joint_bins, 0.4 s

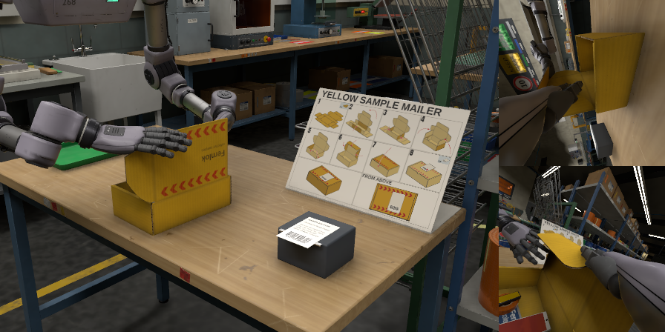R joints -7 11 98 -109 59 124, 423 -90 962, 13 49 -86, 67 60 44, 30, tips 57 103 74, 30 144 96, 5 153 102, -20 145 98, -44 122 85. L joints -22 14 96 -83 38 17, 415 182 920, 89 -4 -46, -1 99 -12, 31, tips 55 -104 75, 30 -143 97, 5 -157 97, -20 -144 98, -44 -122 85. Torso joints 567. Base. Camera 1326 -710 1342, -65 68 -33, 72 70 0

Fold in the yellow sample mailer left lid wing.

128 128 128 128 128 128 42 125 129 128 128 128 129 128 128 128 128 128 128 128 128 128 124 94 119 165 107 47 79 128 128 128 128 128 128 128 131 132 128 128 128 128 128 128 128 128 128 128
